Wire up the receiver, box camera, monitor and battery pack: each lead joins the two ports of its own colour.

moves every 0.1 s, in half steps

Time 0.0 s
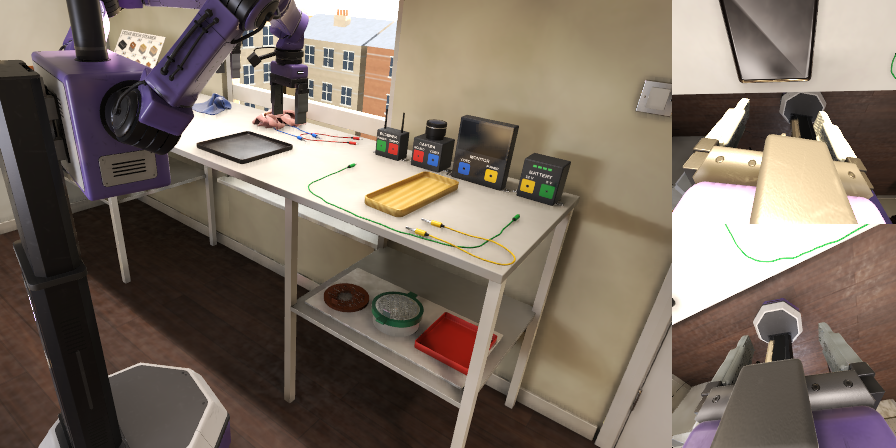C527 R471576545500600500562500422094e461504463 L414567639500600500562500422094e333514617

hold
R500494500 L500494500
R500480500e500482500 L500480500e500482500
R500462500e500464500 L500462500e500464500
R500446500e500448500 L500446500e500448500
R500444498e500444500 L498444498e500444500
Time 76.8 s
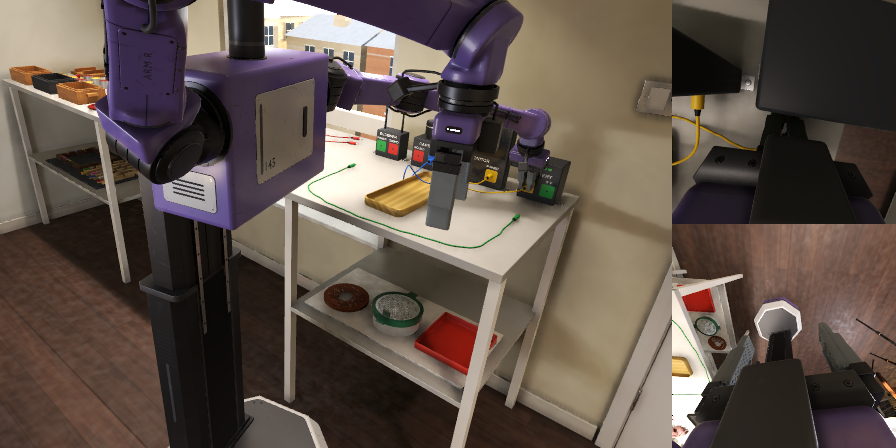C527 R536564390500600500458500409094e459493363 L643625573524593529577500437013e547559561

hold
hold
hold
L500498498500500500500
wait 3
L500498500
hold
hold
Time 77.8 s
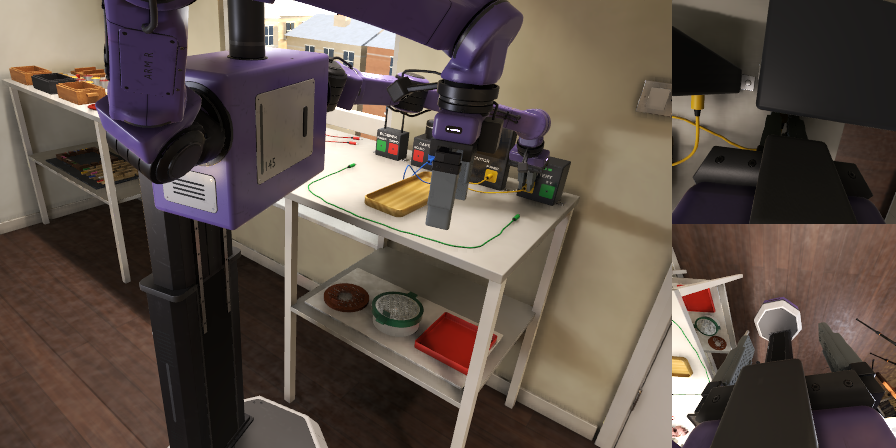C527 R536564390500600500458500409094e459493363 L643625573524593529577500436013e547559562

hold
L500500498500500500517
hold
hold
hold
L498498500
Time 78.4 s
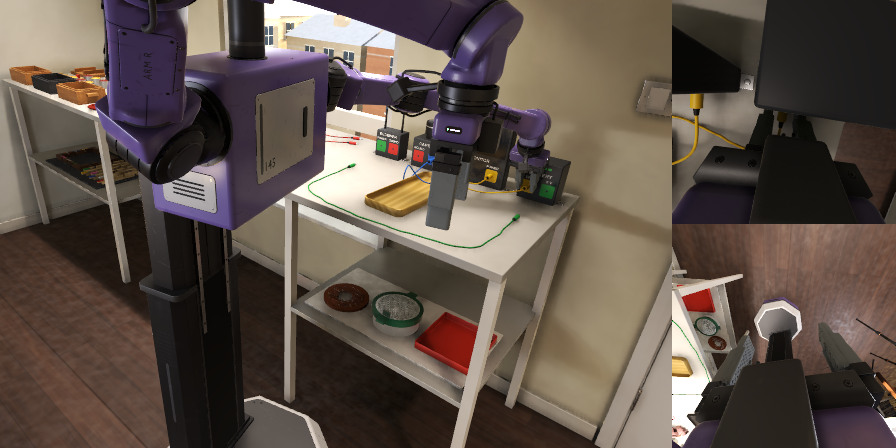C527 R536564390500600500458500409094e459493363 L643625573524593529577500436030e547559561

L495490497
L491480495
L479466497498496500500
L462456505498494500500
L441456525498488502500
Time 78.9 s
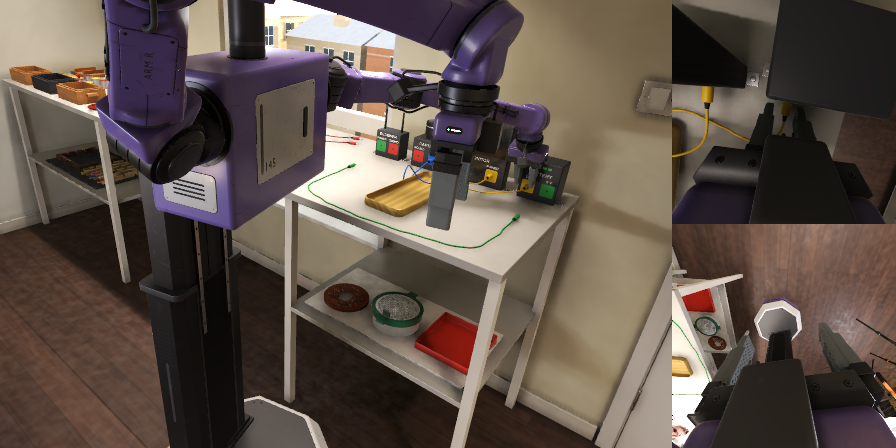C527 R537564390500600500458500409094e459493363 L640620572524593529578500438030e544557565

L420464544500484502500
L400476561500480502500
L387486569500478500500
L377490570498476500500
L372492567498476500500
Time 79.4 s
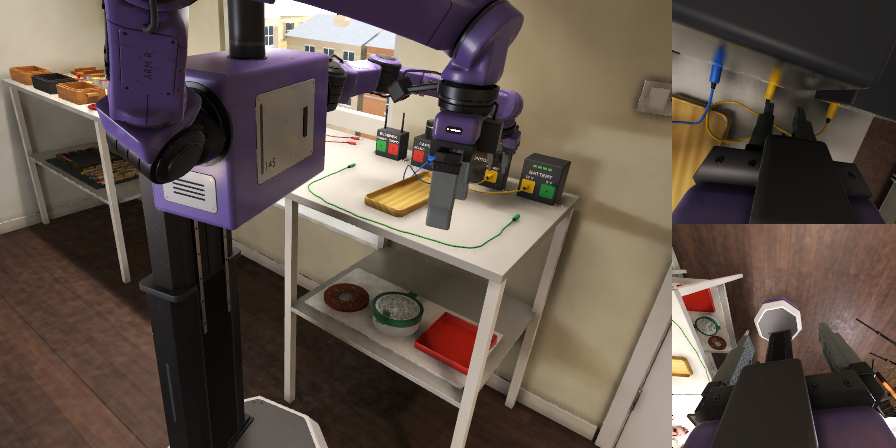C527 R536564390500600500458500409094e459493363 L620615584520593532586500449030e528550580

L369492561498474502500e395456546
L369492557500474502500e396454537
L374492551500474502500e401456529
L385492541498476502500
L407494530498482502500
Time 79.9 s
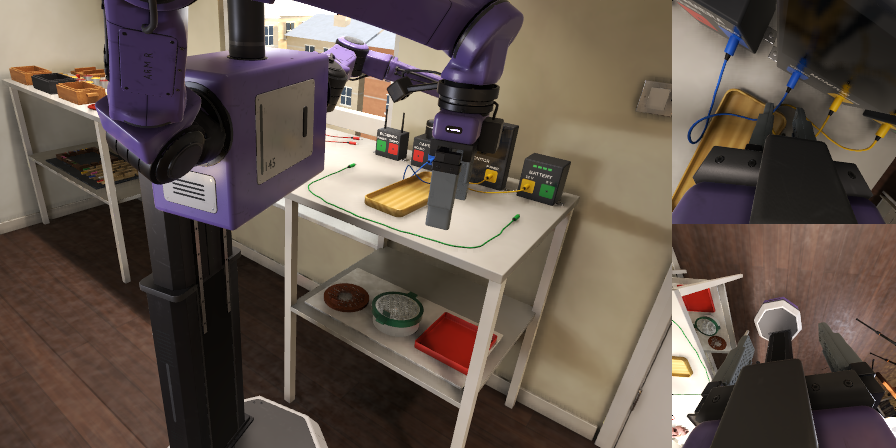C527 R536564390500600500458500409094e459493363 L594613596513593535594500465030e506541588

L432498520498486502500
L461500512
hold
L494500503
hold
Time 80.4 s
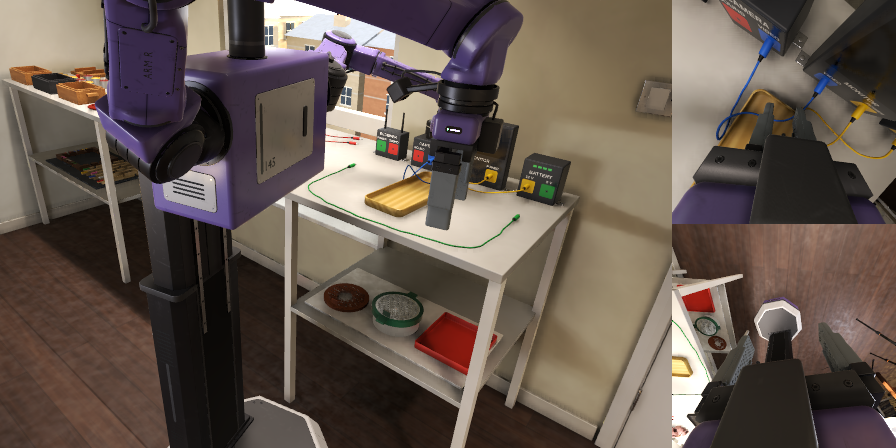C527 R536564390500600500458500409094e459493363 L585613598510593535596500470030e499539588

hold
B500500499
B500500490
B500500475
L501500496 B500500458
R497500494 B500500445
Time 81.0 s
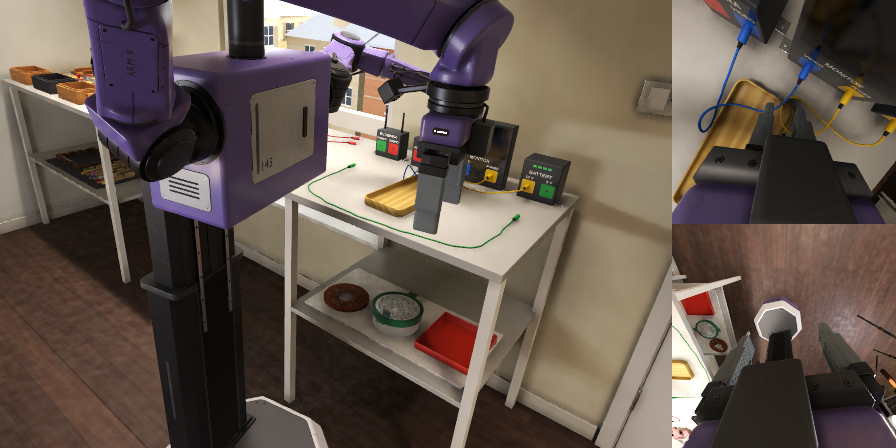C527 R531564385500600500452500412094e452492362 L594613589513593534593500464030e507539585

L501498494 B500500436
L501498496 B500500432
B500500433
B500500438
B500500448
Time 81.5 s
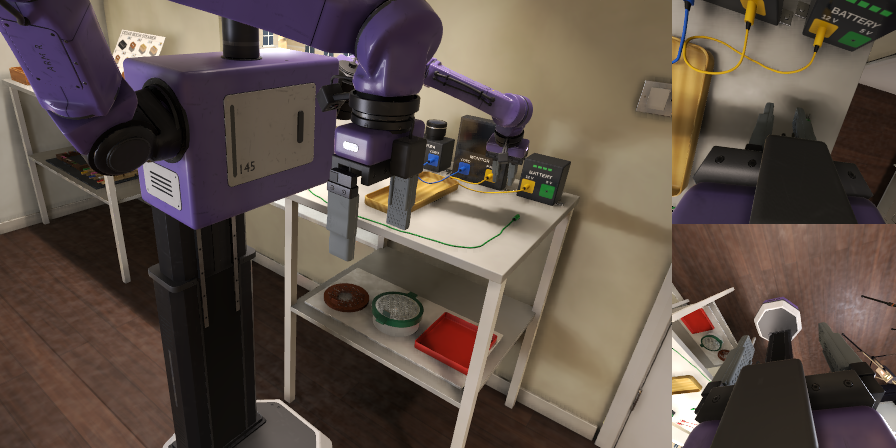C527 R508564367500600500432500427094e425493365 L619613549521593530582500443030e534539567

B500500461
R500500502 L499500504 B500500477
R502500502
R503500504 L499500506
hold
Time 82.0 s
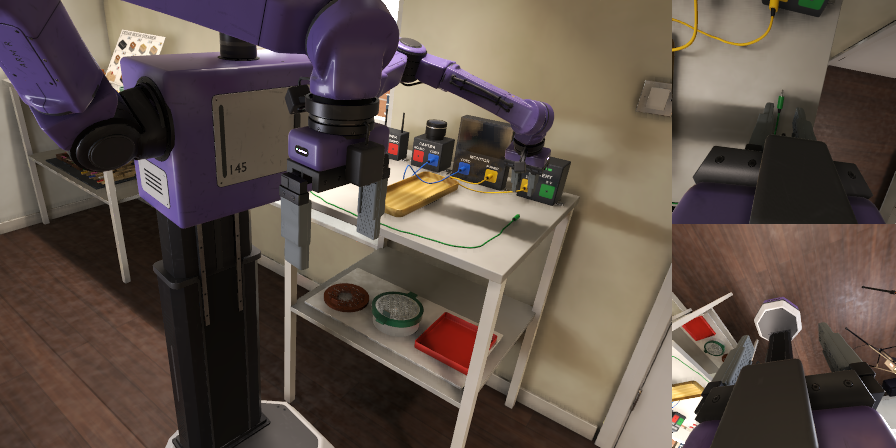C527 R500564362500600500426500432094e417493367 L625613536523593528577500436030e542539560

hold
hold
R500500498
hold
hold
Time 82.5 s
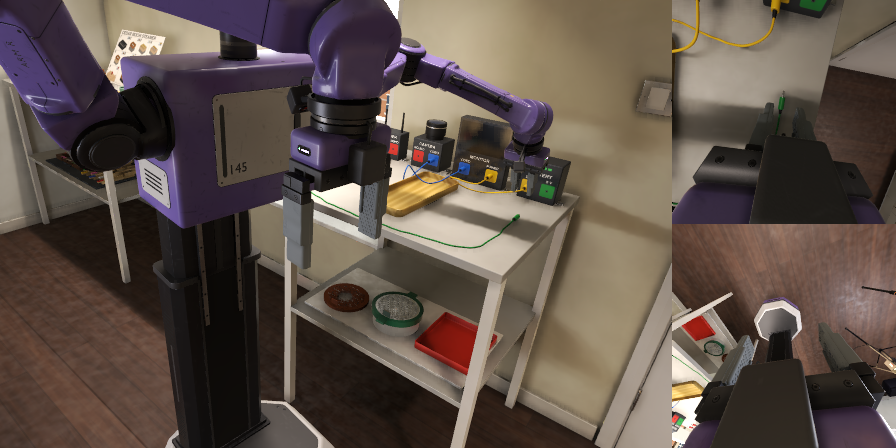C527 R500564363500600500427500432094e418492367 L625613536523593528577500436030e541539560

L500508500
L500516500
L500534500
L500548502
L501564504502500498500
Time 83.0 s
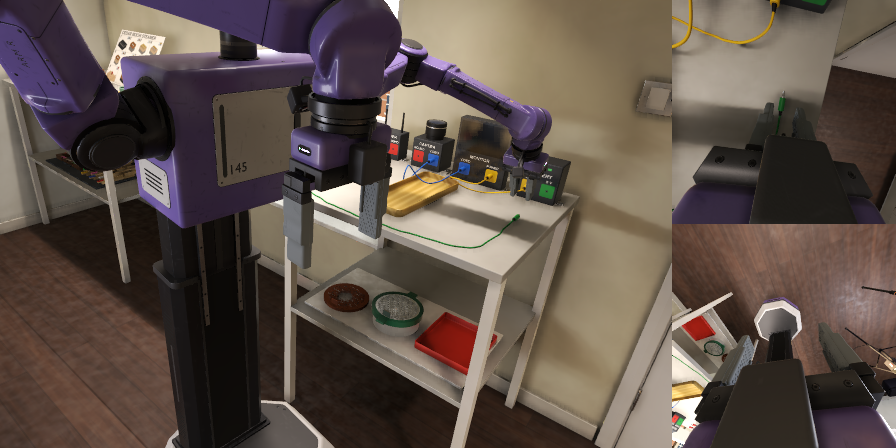C527 R500564363500600500427500432094e418492367 L625618536523593528577500436030e543540560

L500572502
L500568502
L498558502
L498544500
L498530500
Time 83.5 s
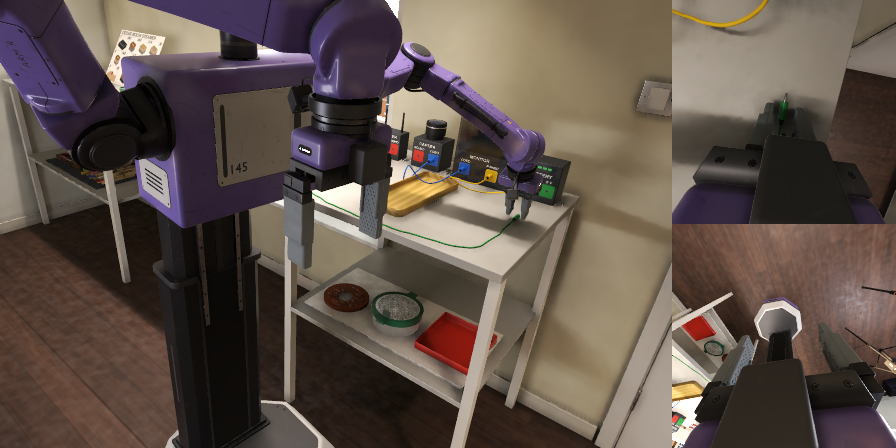C527 R500564363500600500427500432094e418492367 L625631537524593529577500436030e546542558

L500518500
L500510500
L500506500
hold
L500502500500500500471
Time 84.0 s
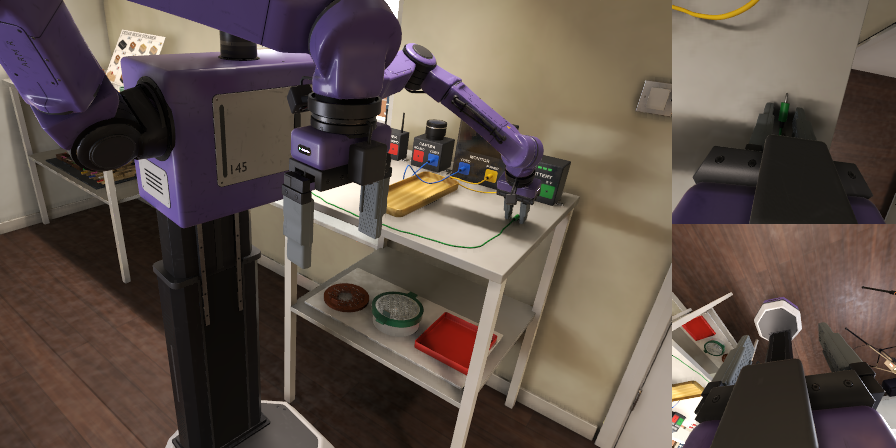C527 R500564363500600500427500432094e418492367 L625633537524593529577500436030e547542557

hold
hold
hold
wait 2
L502494502
L507484507
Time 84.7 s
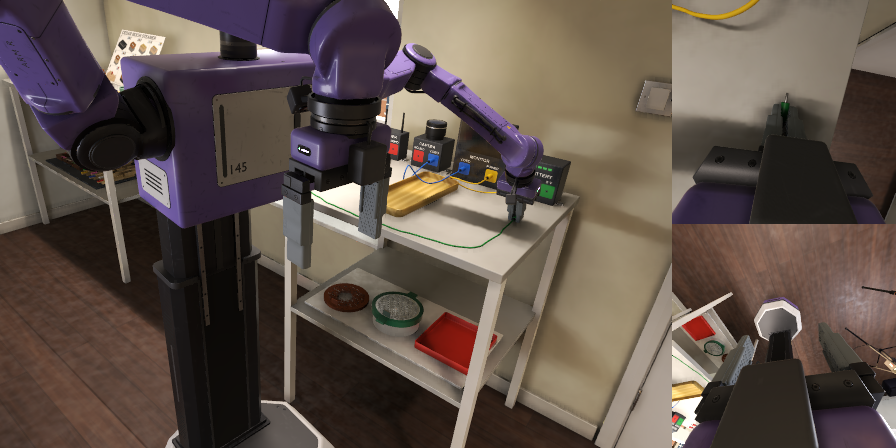C527 R500564363500600500427500432094e418492367 L625633537524593529577500436010e547542557

L523474519
L539466533
L560468550
L578472565
L586478574
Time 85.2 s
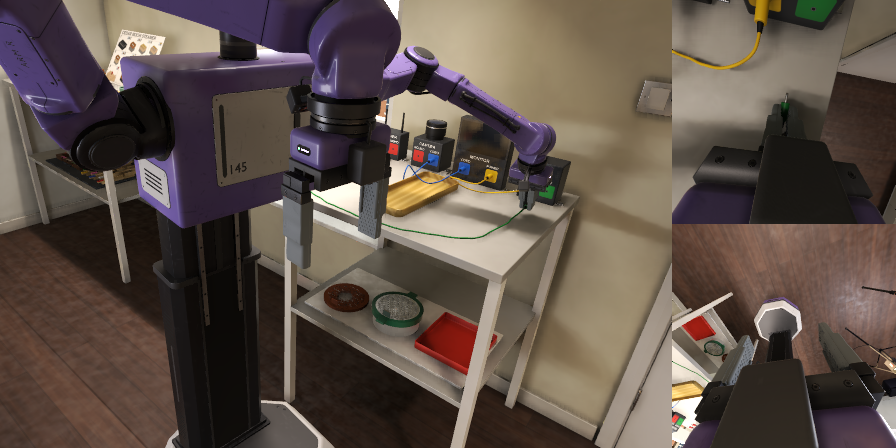C527 R500564363500600500427500432094e418492367 L636627546523593529577500436010e549543556

L584484575
L570488565
L554492553
L536494537
L522498523
